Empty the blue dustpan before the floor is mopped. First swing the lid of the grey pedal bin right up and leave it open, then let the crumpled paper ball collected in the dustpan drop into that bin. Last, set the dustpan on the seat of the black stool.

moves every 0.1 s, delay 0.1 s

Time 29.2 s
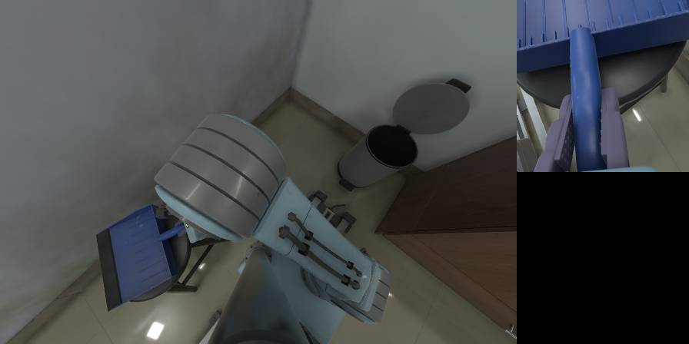C568 R432650259430561464455500589021e490541265

R500505500
R500505500
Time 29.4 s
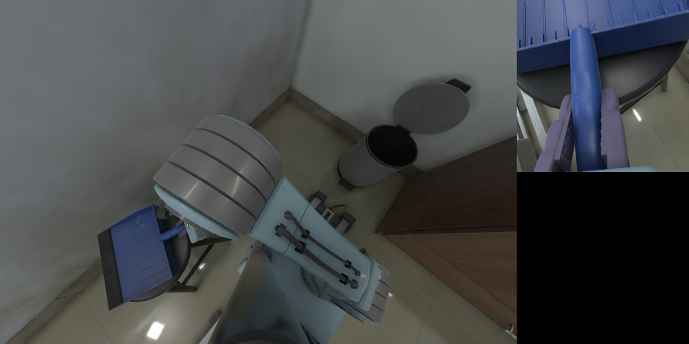C568 R432652259430561464455500589021e490542265

R500505500
R500505500
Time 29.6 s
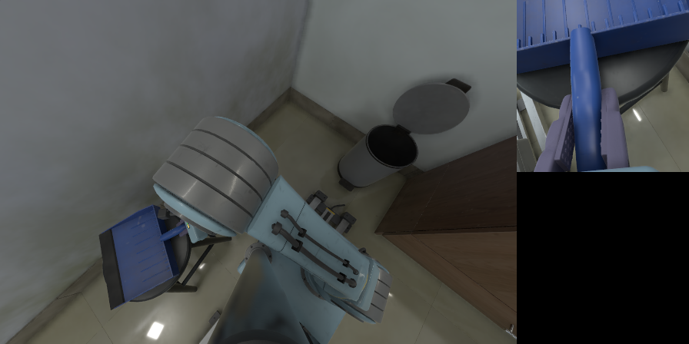C568 R432653259430562464455500589021e489543265

R500505500
R500499500
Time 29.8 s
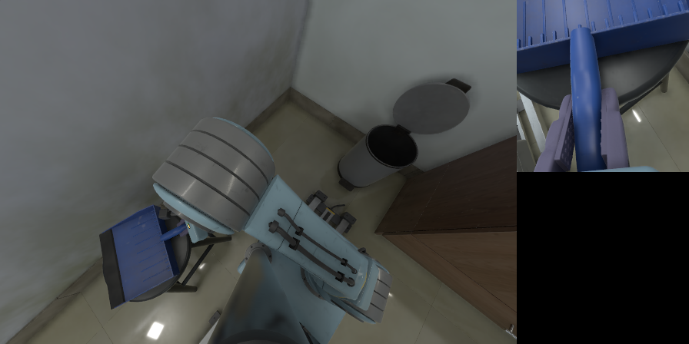C568 R432654259429561464455499589021e488544266

hold
hold
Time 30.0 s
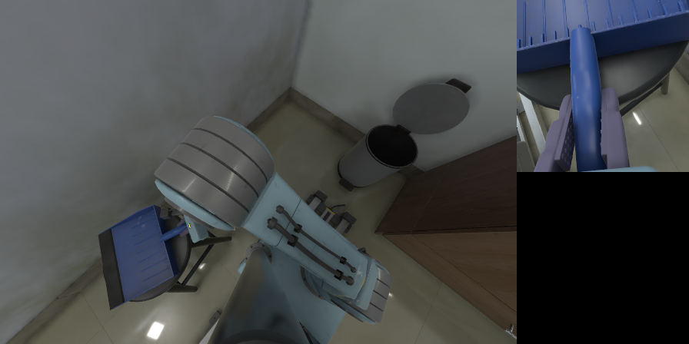C568 R432654259429560464455499589021e488544267

hold
hold
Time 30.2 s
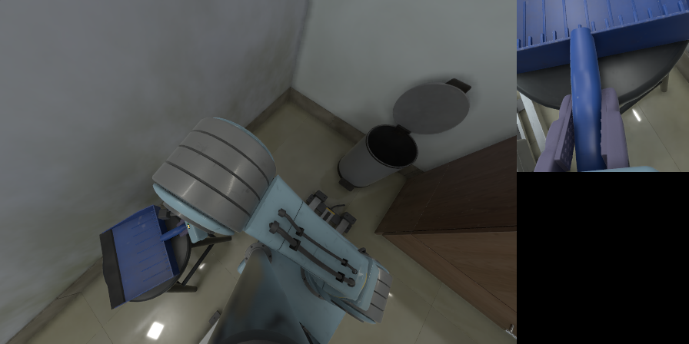C568 R432654259429561465455499589021e488544266

hold
R500500500500500500540
R500500500500500499540
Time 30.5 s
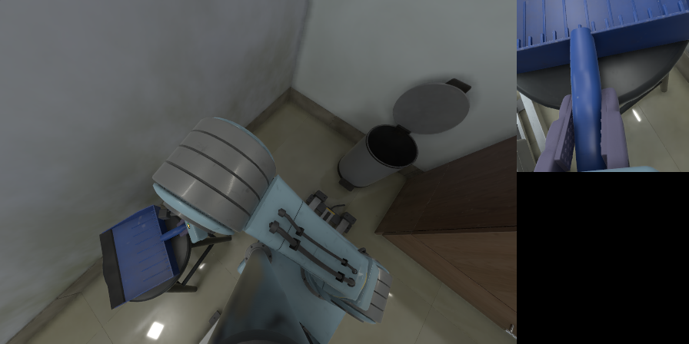C568 R432654259429561465455499589021e488544266

R501501500499500500540
R500501500499500500536
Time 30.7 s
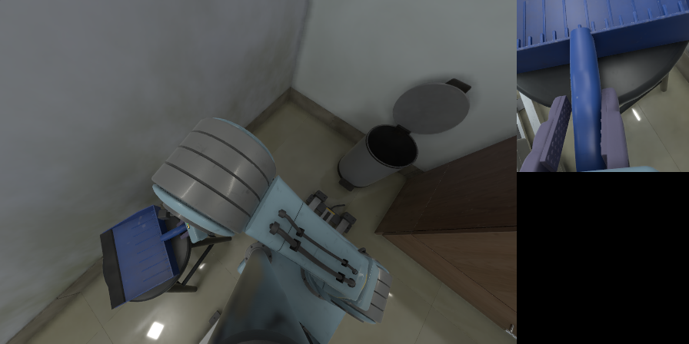C568 R432654259430562465455499589030e489544265

R500500500500500500500
hold
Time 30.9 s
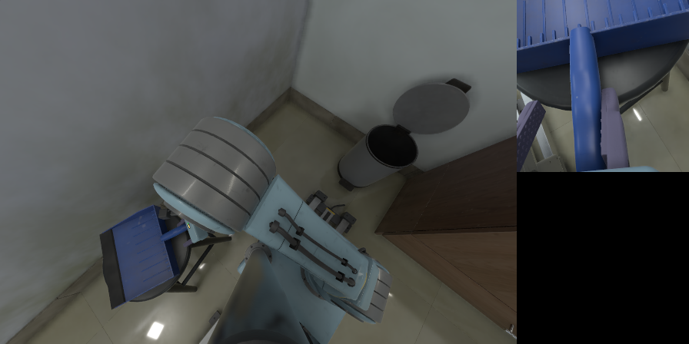C568 R432654259430562464455500589064e489544266

R500500501
R501499503
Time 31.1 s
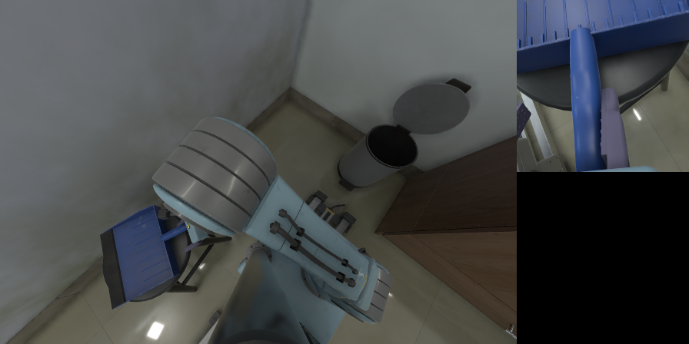C568 R432653259430562464455500589072e489544266

R503495506
R507488508
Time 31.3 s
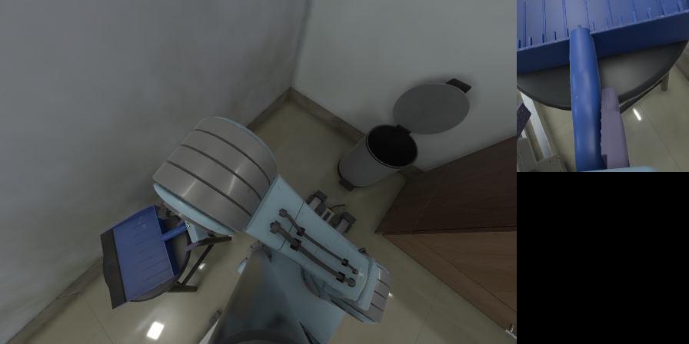C568 R432653260430562464455500589072e489544266

R511480511
R515473513
